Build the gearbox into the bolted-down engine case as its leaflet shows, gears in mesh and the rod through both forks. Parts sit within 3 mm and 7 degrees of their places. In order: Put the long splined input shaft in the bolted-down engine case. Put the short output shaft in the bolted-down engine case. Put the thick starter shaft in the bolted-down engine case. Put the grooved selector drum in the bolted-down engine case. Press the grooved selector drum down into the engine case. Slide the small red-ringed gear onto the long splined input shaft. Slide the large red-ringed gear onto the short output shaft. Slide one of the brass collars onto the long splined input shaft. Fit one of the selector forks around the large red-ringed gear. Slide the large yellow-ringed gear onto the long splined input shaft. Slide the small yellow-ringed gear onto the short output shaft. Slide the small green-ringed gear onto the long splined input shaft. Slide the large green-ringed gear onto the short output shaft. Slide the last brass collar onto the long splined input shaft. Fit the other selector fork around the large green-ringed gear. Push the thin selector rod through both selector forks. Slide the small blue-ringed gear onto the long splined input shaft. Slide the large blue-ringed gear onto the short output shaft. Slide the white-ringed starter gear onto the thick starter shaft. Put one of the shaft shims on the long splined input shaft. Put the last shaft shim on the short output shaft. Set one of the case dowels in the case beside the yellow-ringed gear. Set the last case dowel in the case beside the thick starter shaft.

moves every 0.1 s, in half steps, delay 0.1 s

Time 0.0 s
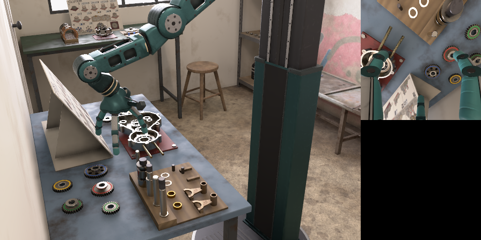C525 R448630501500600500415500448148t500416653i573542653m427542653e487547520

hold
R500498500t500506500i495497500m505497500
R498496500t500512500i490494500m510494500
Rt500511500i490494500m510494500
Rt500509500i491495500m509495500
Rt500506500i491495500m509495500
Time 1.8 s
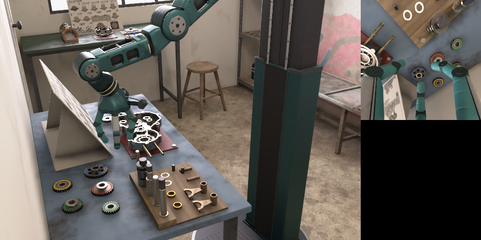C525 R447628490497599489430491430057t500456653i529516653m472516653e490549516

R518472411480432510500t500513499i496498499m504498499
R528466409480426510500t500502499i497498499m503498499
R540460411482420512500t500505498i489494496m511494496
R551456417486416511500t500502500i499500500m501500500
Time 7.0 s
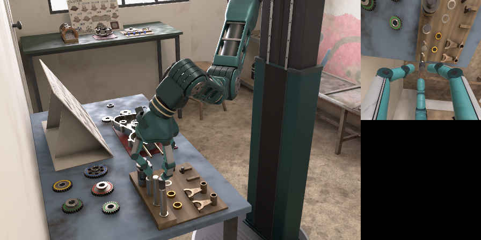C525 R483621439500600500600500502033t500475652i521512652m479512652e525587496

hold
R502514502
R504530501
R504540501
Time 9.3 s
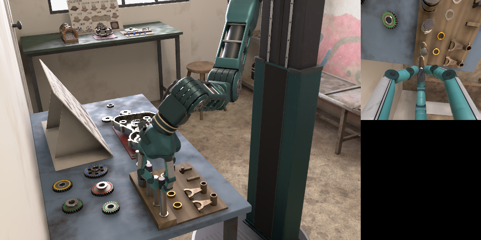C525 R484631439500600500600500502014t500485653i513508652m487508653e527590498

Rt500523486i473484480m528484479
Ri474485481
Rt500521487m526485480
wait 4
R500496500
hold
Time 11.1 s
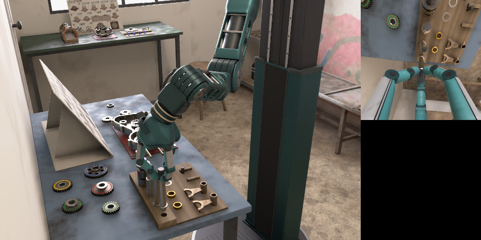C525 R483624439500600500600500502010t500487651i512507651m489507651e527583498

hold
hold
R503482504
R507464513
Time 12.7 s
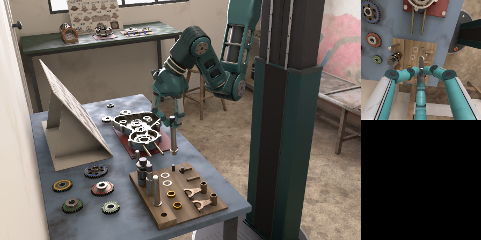C525 R489614493501600499600499501010t500487651i512507651m489507651e534602530

R448498601502518500500
R448500601502520500500
R448500601502520502500
R448498603502520502500
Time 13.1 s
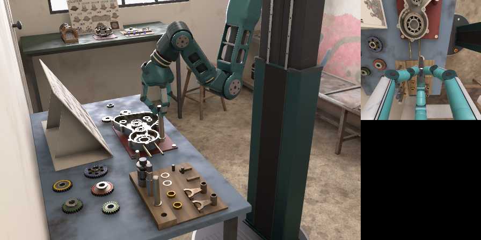C525 R478614514501600500599499487010t500487651i512507651m489507651e532603538

R448498603500520502500
R450498601500520500500
R450500599502518502500
R450504599502518502500
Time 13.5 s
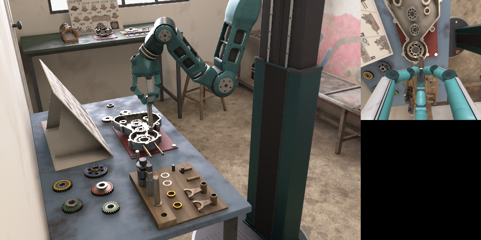C525 R469614532501600499597499475010t500487651i512507651m489507651e529603544

R456514588502516502500i475485482m526484480
R463522572500514500500
R476526547500510502500
R486526525
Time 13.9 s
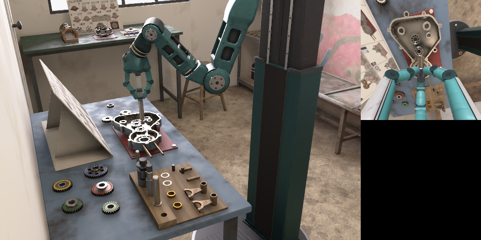C525 R459618552501600499593499463010t500487651i512507651m489507651e525602550

R496520509502502502500
R500512502
hold
hold
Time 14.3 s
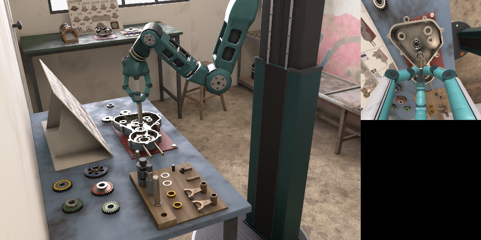C525 R458621554500600500592500462010t500487651i512507651m489507651e526603551

hold
R498504498
R496510499
R498514498i475484482m526484480
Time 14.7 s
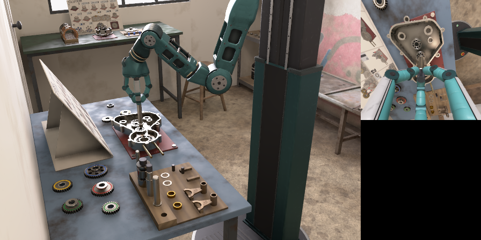C525 R457622554500600500592500462010t500487651i512507651m489507651e527603551

R498516500i475484482m526484480
R500518500i476484482m526484480
R500518500i476484482m526484480
R502510500i476484482m526484480
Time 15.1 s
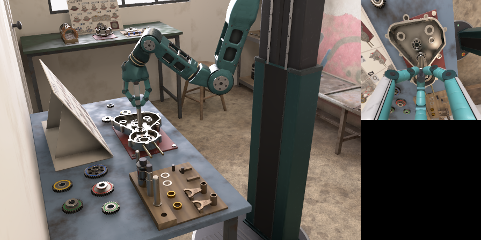C525 R457626554500600500592500462010t500487651i512507651m489507651e528603551

Ri476484482m526484480
R500500500i476484482m526484480
Ri476484482m526484480
Rt500516491i481488487m520487486
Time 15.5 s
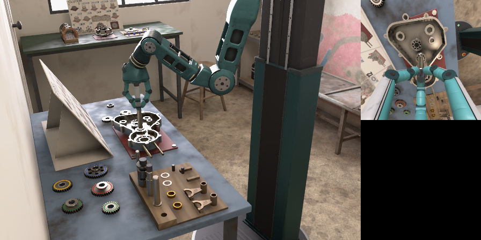C525 R457627554500600500592500462010t500487651i512507651m489507651e529604551

Rt500506497i493496496m507495496
Rt500499500i501500500m499500500
Rt500499500
Rt500498500i501501500m499501500
Rt500498500i501501500m498501500
Rt500494500i505503500m495503500
Rt500492500i508505500m493504500
Ri506504500
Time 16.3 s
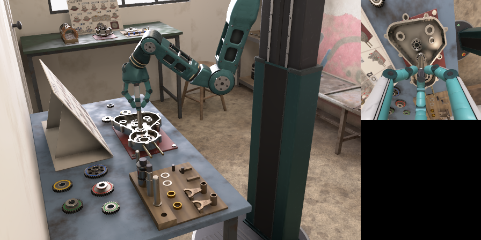C525 R457627554500600500592500462017t500483652i515508652m486508652e529604551

Ri503502501
R500498500
R502484498t500499501
R501464494m499501500
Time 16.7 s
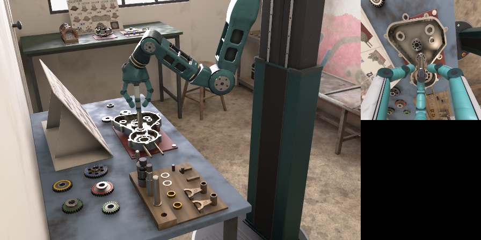C525 R457627554500600500592500462031t500476652i521512652m480512652e529604551

R504444479
R509436460
R513452430
R519478405
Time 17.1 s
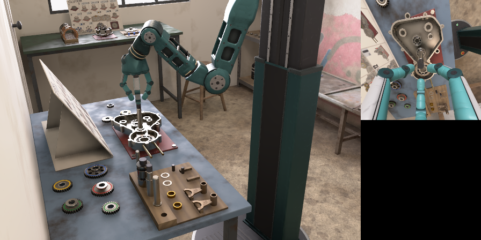C525 R458617550500600500592500462033t500475653i521512653m479512652e524602549

R522494390
R523498386
R523500386
R523502386
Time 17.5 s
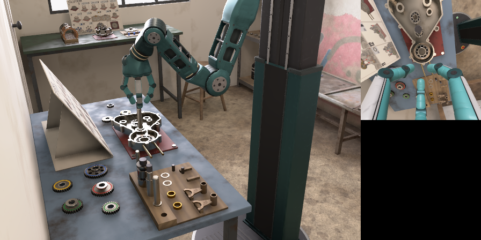C525 R462614532500600501592500462033t500475653i521512653m478512652e523601540

R523500386
R523500386
R523500386498494498500
R523500386498492498500
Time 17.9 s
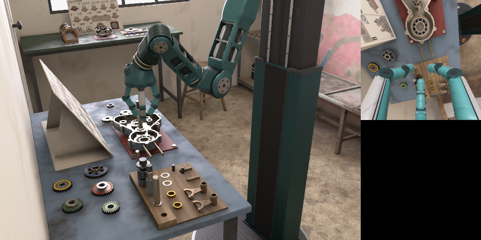C525 R467614508500600501592500462033t500475653i521512653m478512652e523598530

R523500386498494500500
R523500386
R523500386
R523498386498504500500
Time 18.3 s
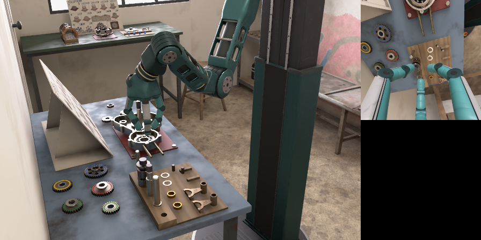C525 R471614484500600501594500465033t500475653i521512653m478512652e523594517

R523500388498506500500
R521506396500506500500
R517528417
R511548441
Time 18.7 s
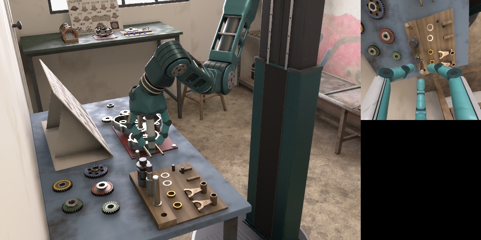C525 R477615458500600501593500462033t500475653i521512653m478512652e523585503

R506554468
R502544487
R500530500
R500518500
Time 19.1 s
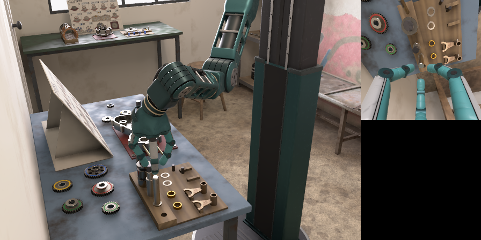C525 R478623450500600501592500462033t500475653i521512653m478512652e524583499

hold
hold
hold
hold
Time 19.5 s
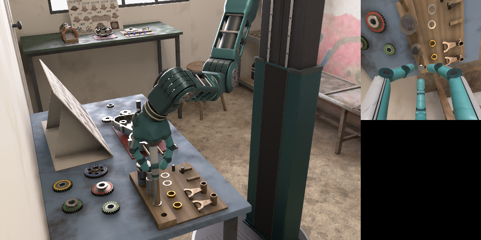C525 R479627450500600501592500462033t500475653i521512653m478512652e524583500

R500514502498500500500
R502530500
R502540500
R500542500
R500536502
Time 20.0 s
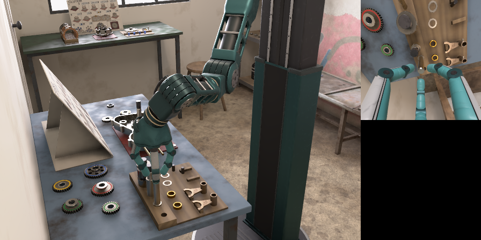C525 R479631450500600500592500462033t500475653i521512653m478512652e524584501

R500526500
R500512500
hold
hold
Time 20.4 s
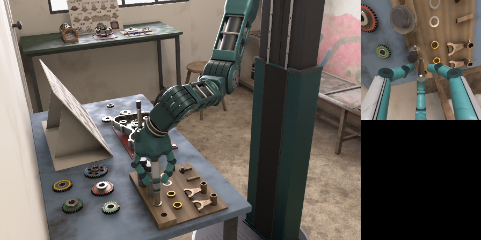C525 R479637450500600500592500462033t500475653i521512653m478512652e525585502

Rt500504500i497498500m502499501
Rt500506500i495497500m503498501
Rt500506500m504498500
Rt500506500i495497500m505497500
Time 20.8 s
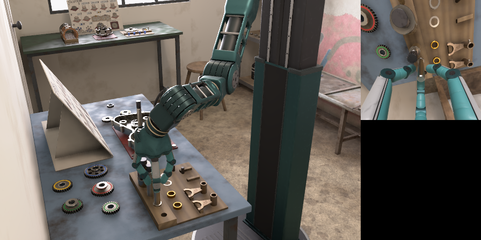C525 R479637450500600500592500462026t500480653i518510653m480511653e525585502

Rt500506500i495497500m505497500
Rt500506500i495497500m505497500
Rt500506500i495497500m505497500
Rt500500499i499500499m505497499
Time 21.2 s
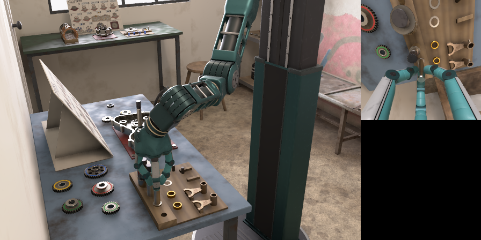C525 R479637450500600500592500462015t500485653i514508653m485509653e525585502

Rt500506497i493496496m506496497
Rt500516491i482489488m517490489
Rt500520490i477487485m521488486
hold
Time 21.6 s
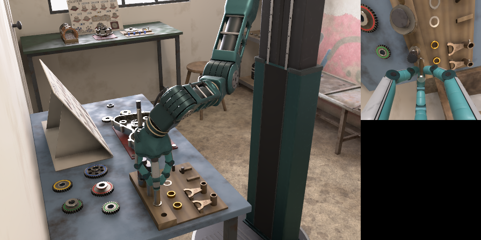C525 R479637450500600500592500462011t500487653i513507652m488507652e525585502

R500496500
R500482500
R500462500
R500430500
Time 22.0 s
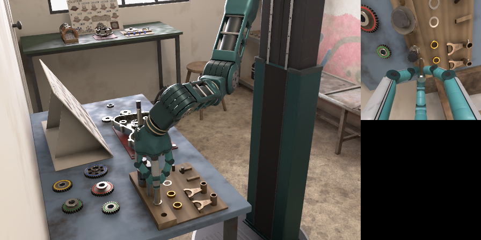C525 R479635450500600500592500462011t500487653i512507652m488507652e525585502

R498404502t500519490i477486485m521488486
R496390509500494500500t500521488i475485482m524486483
R493390516500486500500t500523486i472484480m526485480
R487404527500478500500t500524485i471483478m527484479
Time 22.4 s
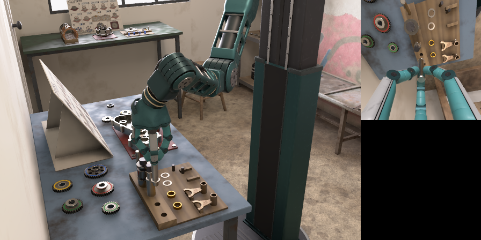C525 R478616451500600499594500465011t500487653i512507652m488507652e523583500

R481424540502474500500
R471456561502478498500i472483479
R462482577500488498500
R454498592500500500500
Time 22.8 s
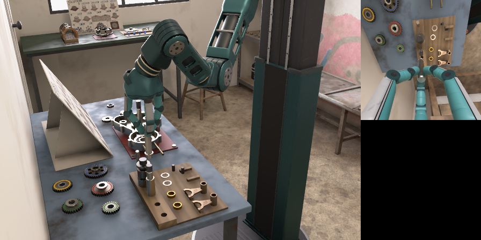C525 R473603460500600499598500479010t500488652i512507652m488507652e520582501

R452500599500508500500
R450500603502512500500
R450498603502514500500
R450498603502514500500
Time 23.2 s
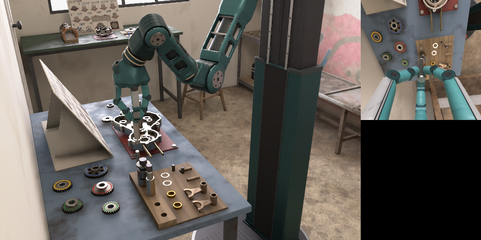C525 R463603481500600499597499474010t500488652i512507652m488507652e515587512

R450500603500516502500
R448500603500522502500
R450498603502528500500
R451498605502528500500
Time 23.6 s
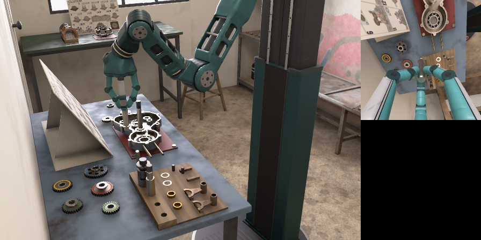C525 R453603502500600499592500461010t500488652i512507652m488507652e510590522

R453498605500524500500
R457500606500520502500
R463498607502514502500
R476498610502512500500
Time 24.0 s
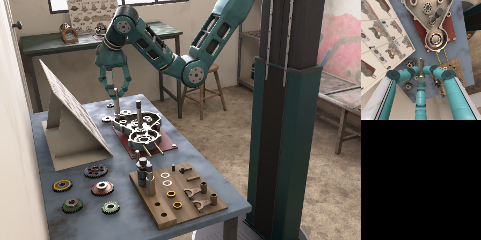C525 R443603524500600499585500447010t500488652i512507652m488507652e504589532

R489498614500510500500
R511500612500510502500
R530500606500510502500
R542500594502510500500
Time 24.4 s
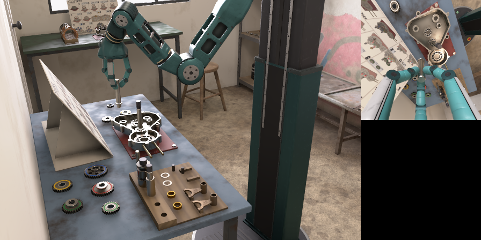C525 R442603547500600499580500441010t500488652i512507652m488507652e502591543

R544508579502508500500i472482479
R536538562502506500500i472482479
R527570546500506500500i472482479
R517588527i472482479
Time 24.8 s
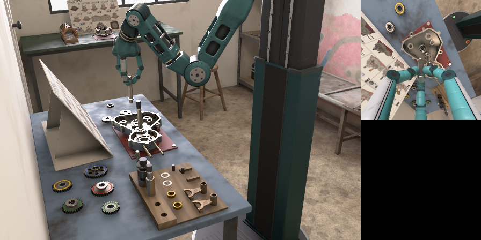C525 R450608563500600500577500436010t500488652i512507652m488507652e509596551

R509588513i472482479
R505572505i472482479
R502550502i472482479
R500528500i472482479
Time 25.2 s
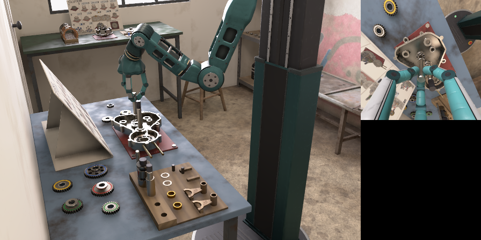C525 R452624566500600499576500435010t500488652i512507652m488507652e521601553

R500514500i472482479
R500506500i472482479
Ri472482479
Ri472482479
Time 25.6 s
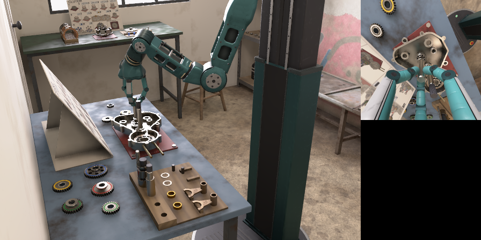C525 R452628566500600500576500435010t500488652i512507652m488507652e524602553

Ri472482479
Ri472482479
Rt501523486i472482479
R500500500502500500500t501523486i472482479
R500504498506500497500i472482479
R497508496509500496500t501524486i472482479
R497512496t501524486i472482479
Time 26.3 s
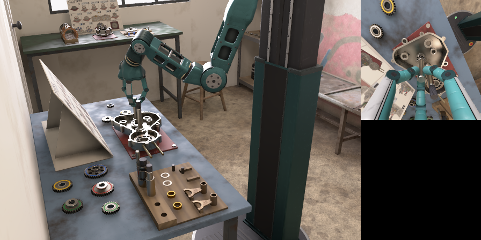C525 R452628565501600502576501435010t500488652i512507652m488507652e523602553

R498514498t501523486i472482479
R500516500t501523486i472482479
R500516500t501524486i472482479
Rt501524486i472482479
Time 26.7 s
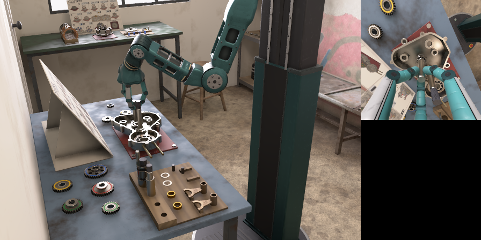C525 R452632565502600504576502435010t500488652i512507652m488507652e524602552

R500502500t501523486i472482479
Rt501523486i472482479
Rt501524486i472482479
R500500500t501518490i478486485m522488486
Rt500506497i492495496m508496496
Rt500499500i501500500m499500500
Rt500499500
Rt500499500i501501500m499501500
Rt500498499i501501499m498501499
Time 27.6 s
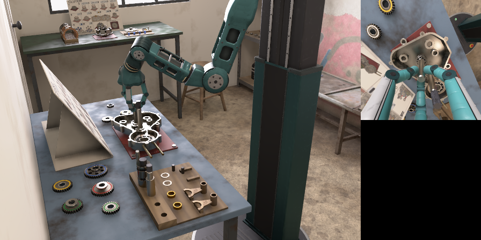C525 R452633565501600504576502435015t500485653i514508653m486508653e525602552

Rt500494499i504502499m495503499
Rt500490500i509505500m492505500
Rt500492500i507504500m494503501
Ri504502500
